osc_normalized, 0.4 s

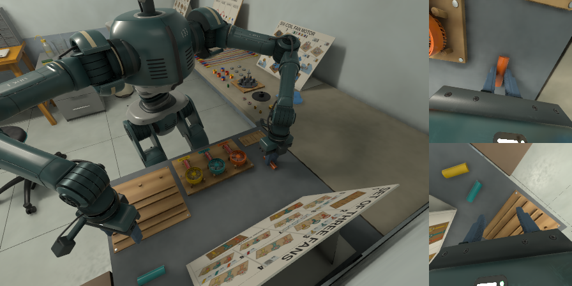R 425 -388 93, 0 0 -100, -83 -55 0, 67. L 489 143 1, -1 -1 -100, 31 95 -1, 19. Base. Camera 730 -356 592, -54 48 -69, 67 74 -2

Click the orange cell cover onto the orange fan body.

[0.000, 0.000, 0.000, 0.000, 0.000, 0.000, -0.21, -0.044, -0.025, 0.201, 0.000, 0.000, 0.000, 1.00, 0.000, 0.000, 0.000]
